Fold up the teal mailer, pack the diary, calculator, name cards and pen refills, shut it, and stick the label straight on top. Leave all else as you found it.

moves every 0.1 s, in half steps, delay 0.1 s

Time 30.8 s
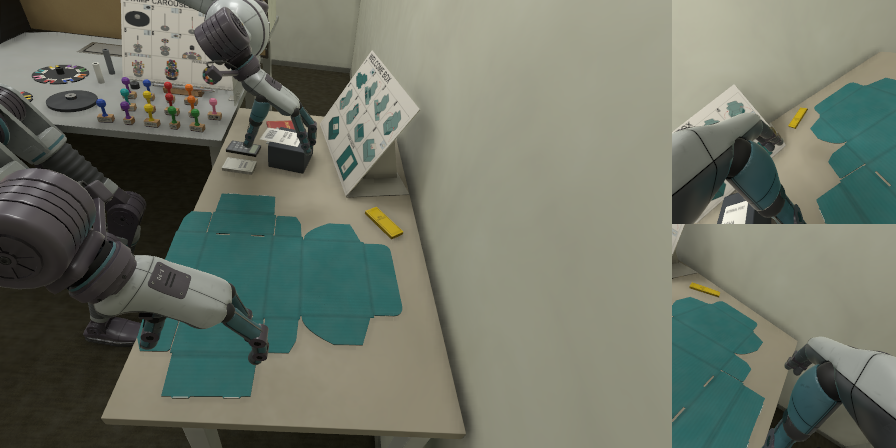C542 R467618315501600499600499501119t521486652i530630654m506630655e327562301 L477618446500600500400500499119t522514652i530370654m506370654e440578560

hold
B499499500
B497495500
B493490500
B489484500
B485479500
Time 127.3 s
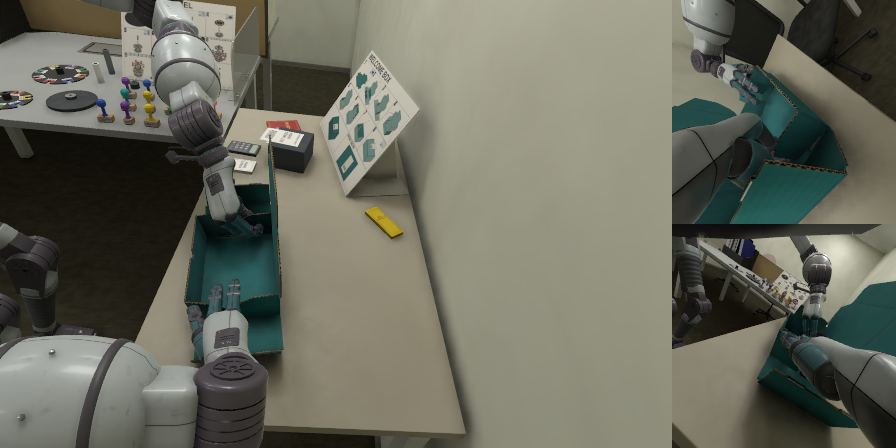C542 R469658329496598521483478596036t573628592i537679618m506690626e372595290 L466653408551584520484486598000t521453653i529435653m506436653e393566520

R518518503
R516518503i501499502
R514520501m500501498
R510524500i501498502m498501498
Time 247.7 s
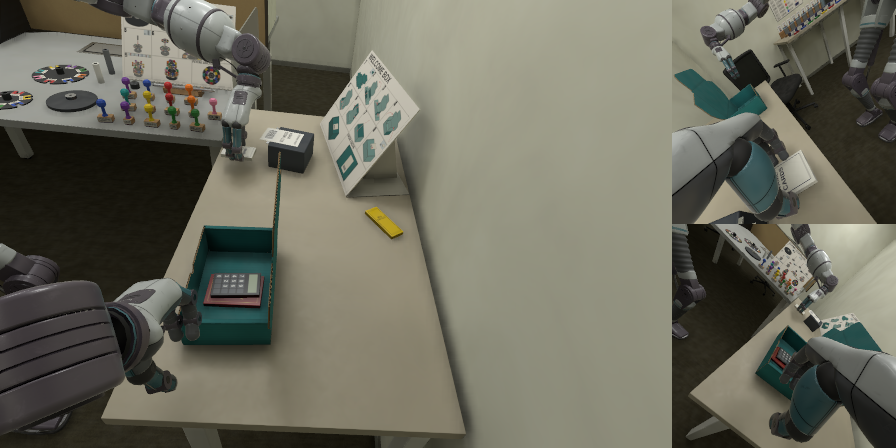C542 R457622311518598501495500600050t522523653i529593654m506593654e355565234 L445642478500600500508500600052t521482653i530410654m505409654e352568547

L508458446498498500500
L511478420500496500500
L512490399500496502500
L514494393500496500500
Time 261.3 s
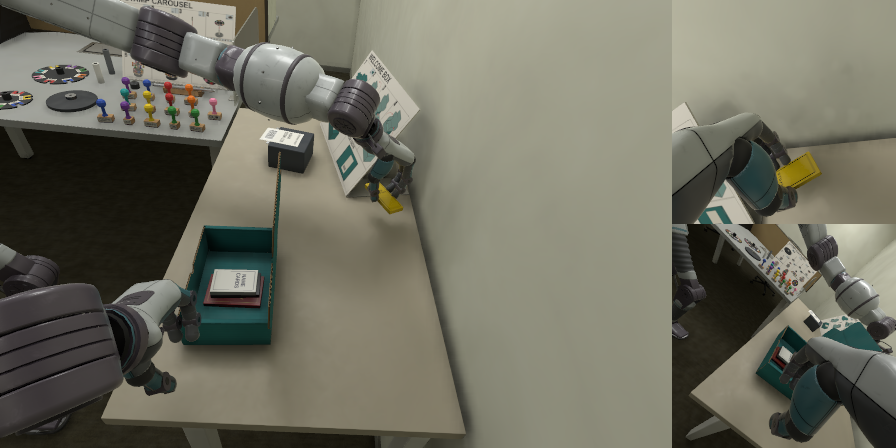C542 R457622311518598501495500600050t522523653i529593654m506593654e355565234 L543633428501600501411501455035t521474653i530419655m506419654e414574465

L393494520498546502500e437530644
L387494520498548502500e431522637
L383496518498550504500e429516625
L385496520498550504500e428506615
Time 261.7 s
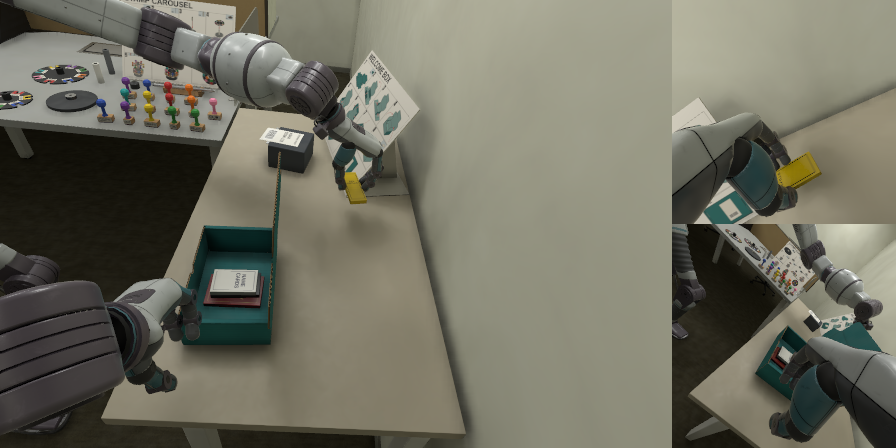C542 R457622311518598501495500600050t522523653i529593654m506593654e355565234 L523631432501600501401502484035t521474653i530419655m506419654e401581493

L385498522498550504500e428500607
L385496522498548504500e428492601
L385496520498548504500e430486595
L387496518498548504500e431480587
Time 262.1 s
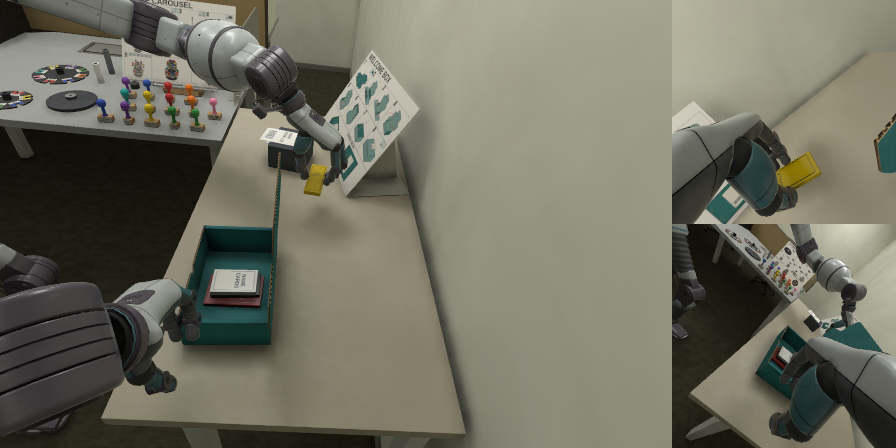C542 R457622311518598501495500600050t522523653i529593654m506593654e355565234 L500630435502600501402501518035t521474653i530419655m506419654e386581515

L388496512498550504500e435478577
L394494498498550504500e444478560
L401500476498550504500e461484539
L412500451498548504500e485490519
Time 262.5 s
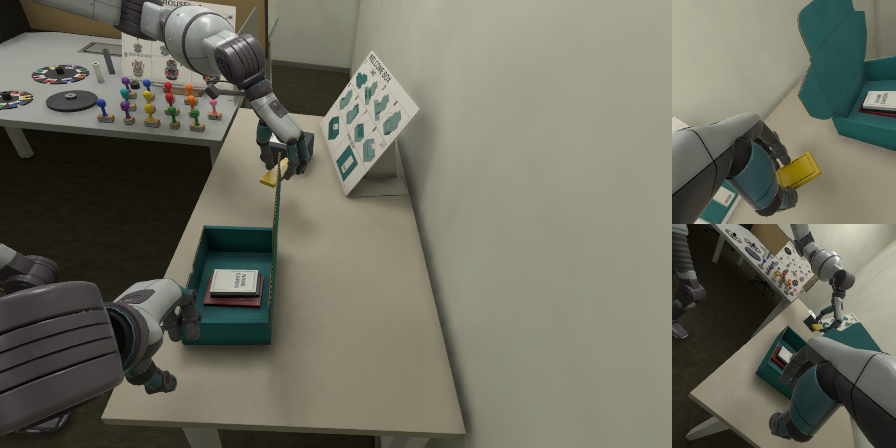C542 R457622311518598501495500600050t522523653i529593654m506593654e355565234 L477630437501600501413501550035t521474653i530419655m506419654e373577530

L423502427498548504500
L435500410500550504500
L450498400500550502500
L464498393498550502500
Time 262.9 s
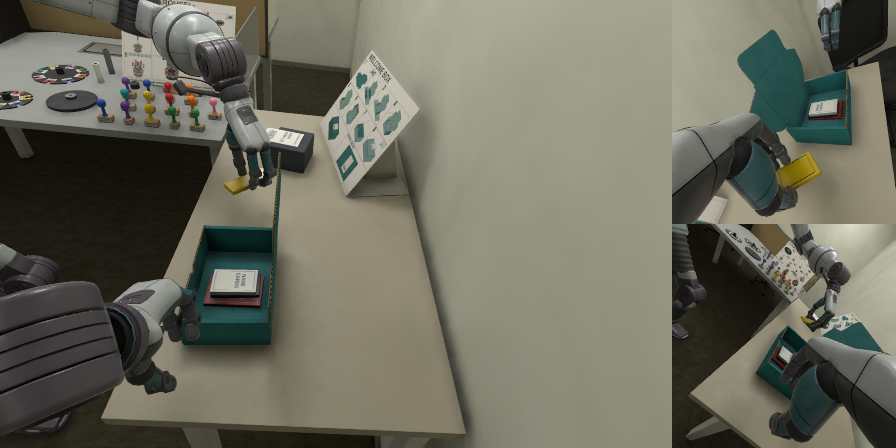C542 R457622311518598501495500600050t522523653i529593654m506593654e355565234 L462630424501600501435500576035t521474653i530419655m506419654e372577531

L480500391498548502500
L494500388500546502500e569510419
L504500384500544502500e573508409
L510500384500538502500e570508403
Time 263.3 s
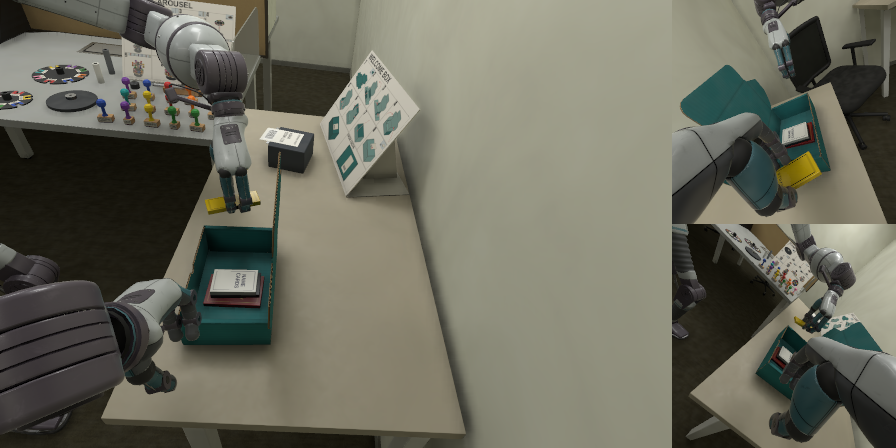C542 R457622311518598501495500600050t522523653i529593654m506593654e355565234 L457630402500600500464500593035t521474653i530419655m506419654e384580518

L516502385500530500500e562510400
L518502387500524500500e556508398
L520500387498522500500e552504396
L514504407500516500500
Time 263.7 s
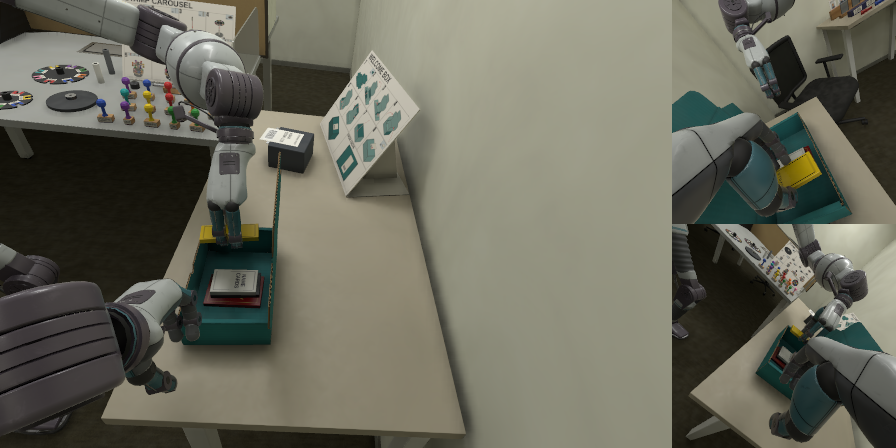C542 R457622311518598501495500600050t522523653i529593654m506593654e355565234 L461630378500600500487500599035t521474653i530419655m506419654e398582497

L510502450500508498500
L504498488
hold
hold
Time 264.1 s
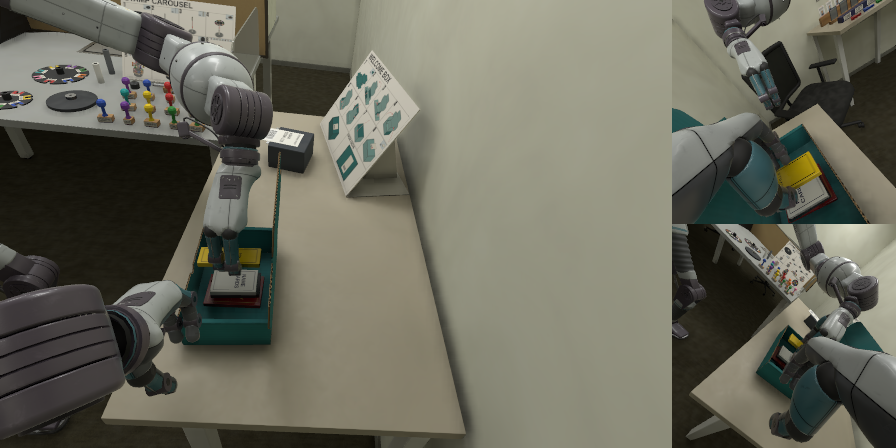C542 R457623311518598501495500600050t522523653i529593654m506593654e355565234 L463630366500600501494499600035t521474653i530419655m506419654e404582485

hold
hold
L502502498
hold
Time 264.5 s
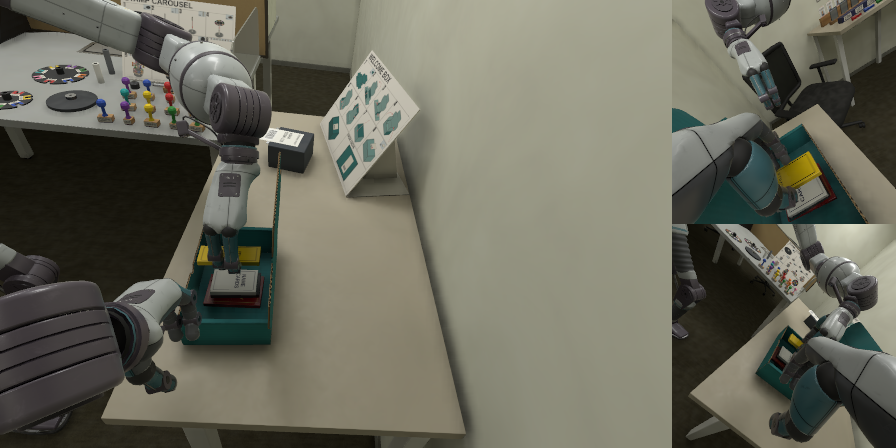C542 R457622311518598501495500600050t522523653i529593654m506593654e355565234 L463630366500600500494500600035t521474653i530419655m506419654e404582486

hold
hold
hold
L502528500
